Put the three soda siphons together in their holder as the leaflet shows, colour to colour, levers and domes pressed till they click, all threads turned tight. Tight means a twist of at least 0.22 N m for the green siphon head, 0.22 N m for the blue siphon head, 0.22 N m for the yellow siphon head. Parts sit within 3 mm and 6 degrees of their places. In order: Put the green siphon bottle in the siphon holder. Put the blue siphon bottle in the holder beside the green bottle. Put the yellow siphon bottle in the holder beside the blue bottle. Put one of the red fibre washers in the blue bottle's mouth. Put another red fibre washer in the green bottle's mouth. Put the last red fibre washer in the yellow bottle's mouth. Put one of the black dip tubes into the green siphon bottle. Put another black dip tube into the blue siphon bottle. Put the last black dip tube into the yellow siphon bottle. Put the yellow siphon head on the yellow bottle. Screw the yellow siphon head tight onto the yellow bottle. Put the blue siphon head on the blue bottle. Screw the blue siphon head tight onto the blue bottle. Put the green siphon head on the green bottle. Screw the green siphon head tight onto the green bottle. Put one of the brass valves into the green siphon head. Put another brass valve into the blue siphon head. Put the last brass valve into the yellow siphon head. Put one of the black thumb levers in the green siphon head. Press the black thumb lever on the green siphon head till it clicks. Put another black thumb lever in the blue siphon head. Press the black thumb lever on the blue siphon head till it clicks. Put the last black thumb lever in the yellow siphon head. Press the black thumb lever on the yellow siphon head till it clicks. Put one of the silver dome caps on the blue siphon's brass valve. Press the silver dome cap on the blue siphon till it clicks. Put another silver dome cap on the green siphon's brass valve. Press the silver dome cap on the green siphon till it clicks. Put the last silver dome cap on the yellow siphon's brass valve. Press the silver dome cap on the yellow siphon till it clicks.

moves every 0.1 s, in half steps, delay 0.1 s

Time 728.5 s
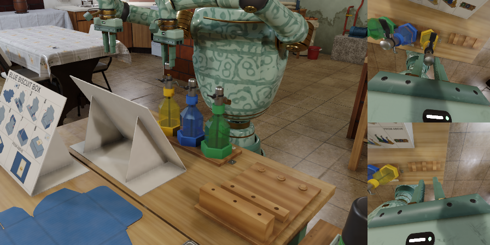C525 R424575579499600500415500553022e426542648 L484580545500600500428500569025e550516514

L502502501
hold
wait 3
L500504500
L500508500
L500508500
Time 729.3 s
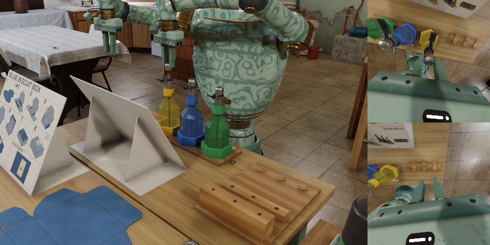C525 R424575579499600500415500553022e426542648 L484581545500600500428500569025e550517513

L502508501
L502510501
L500510500
L500508500
L500508500
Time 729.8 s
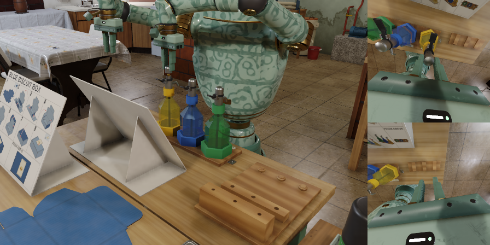C525 R424575579499600500415500553022e426542648 L484584545500600500428500570025e549518513

L502508501
L502510501
L501508498
L501506498
L502504501
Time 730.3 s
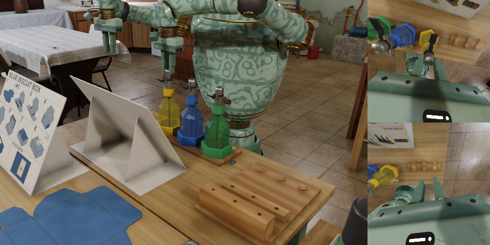C525 R424575579499600500415500553022e426542648 L484586545500600500428500569025e549520512

L502506501
L502508501
L500500500
L502498501
hold
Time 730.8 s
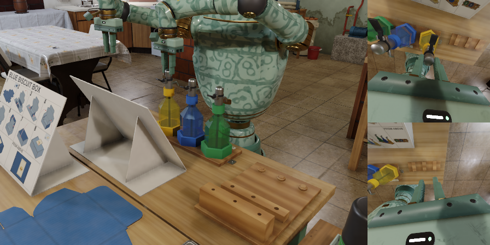C525 R424575579499600500415500553022e426542648 L484587545500600501428500569025e549520512

hold
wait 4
L500500500
hold
L503500500
hold
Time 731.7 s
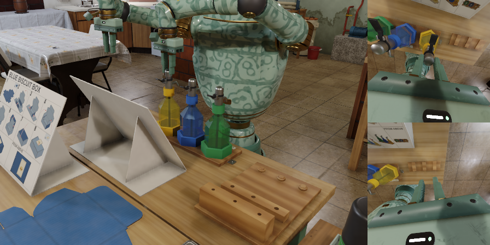C525 R424575579499600500415500553022e426542648 L484587545500600500428500569025e548520512

L504500501
L505500504
L502500504
L499500504
L498500503
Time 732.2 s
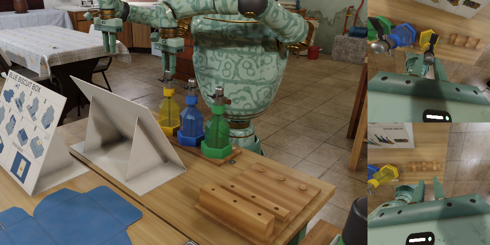C525 R424575579499600500415500553022e426542648 L485587545500600500428500569025e549520512

L496500502
L496500499
L498500496
L502500494
L504500495
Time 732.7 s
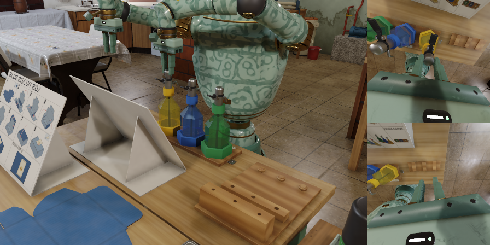C525 R424575579499600500415500553022e426542648 L484587545500600500428500570025e548520513

L506500499
L506500502
L505500504
L502500504
L499500504
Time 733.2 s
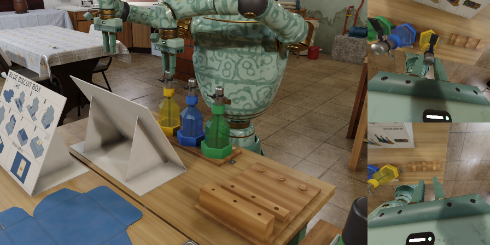C525 R424575579499600500415500553022e426542648 L485587545500600501428500569025e549520512

hold
L500500500
hold
hold
hold
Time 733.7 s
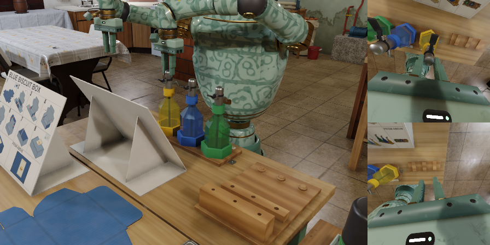C525 R424575579499600500415500553022e426542648 L484587545500600500428500569025e548520512

L500502500
L500504500
L500506500
L502506501
hold
L500500500
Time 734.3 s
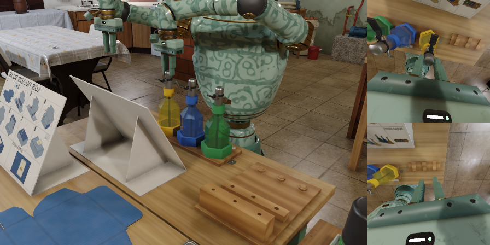C525 R424575579499600500415500553022e426542648 L484588545500600501428500569025e548521512

hold
hold
hold
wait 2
L502500501500498500500
L502500501500490500500
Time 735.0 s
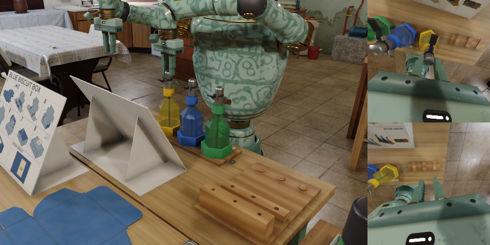C525 R424575579499600500415500553022e426542648 L484588545500600500428500569025e548521512

L502500501500480500500
L500500503500480500500
L500500503500486500500
L499500502500496500500
L497500500500508500500
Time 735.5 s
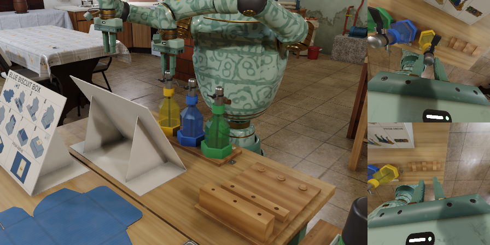C525 R424575579499600500415500553022e426542648 L484588545500600500419500559025e548519513

L497500498500516500500
L499500494499522502500
L504500495499526502500
L505500496500526500500
L504500501500520500500
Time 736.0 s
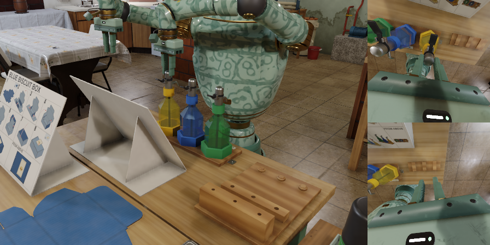C525 R424575579499600500415500553022e426542648 L484588545500600500431500573025e548521512

L505500504500514500500
L502500504500504500500
L500500503500494500500
L500500503500484500500
L499500502500478500500
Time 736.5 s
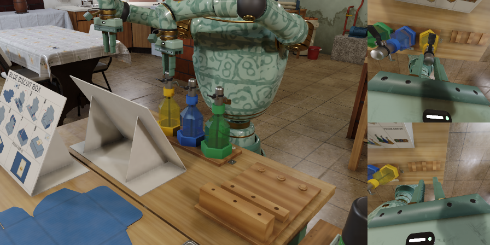C525 R424575579499600500415500553022e426542648 L484588545500600500435500576025e548522511

L500500500500484500500
hold
hold
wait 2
L500502500
hold
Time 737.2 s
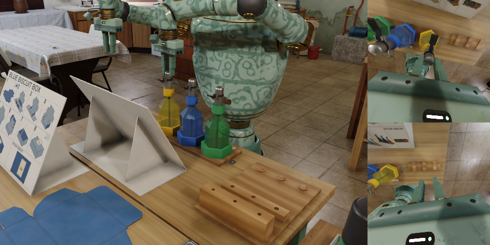C525 R424575579499600500415500553022e426542648 L484588545500600500428500570025e548521512

hold
hold
L502500501500500500512
hold
hold
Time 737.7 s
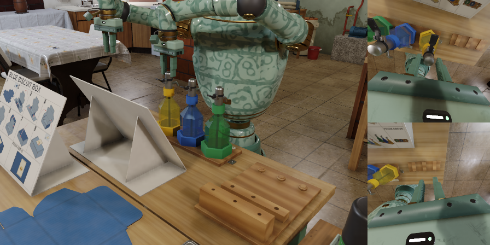C525 R424575579499600500415500553022e426542648 L484589545500600500428500570037e548521512

hold
L500494500
L500482500
L502474501
L502478501
L502486501
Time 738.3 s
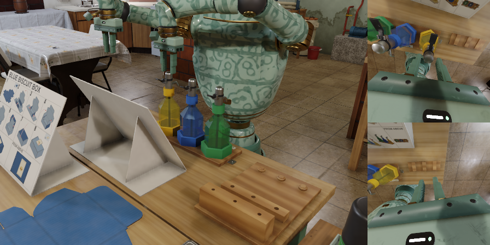C525 R424575579499600500415500553022e426542648 L484585545500600501428499570037e549519512

hold
L500498500
L500500500500500500462
hold
hold
hold
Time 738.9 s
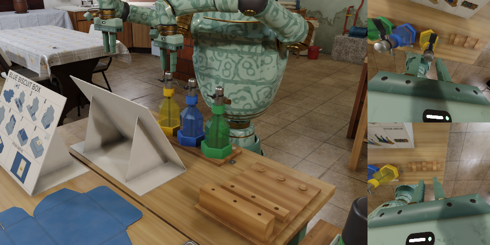C525 R424575579499600500415500553022e426542648 L484584545500600500428500570037e549519513

hold
hold
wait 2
L502504501
L502508501
L501510498
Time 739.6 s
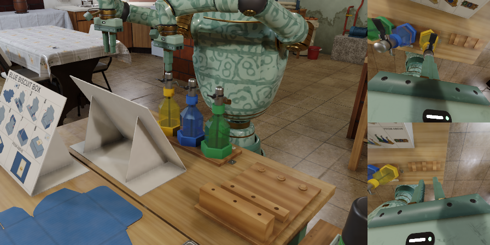C525 R424575579499600500415500553022e426542648 L484584545500600500428500570000e549519513

L501510498
L501516498
L501520498
L501524498
L501528498
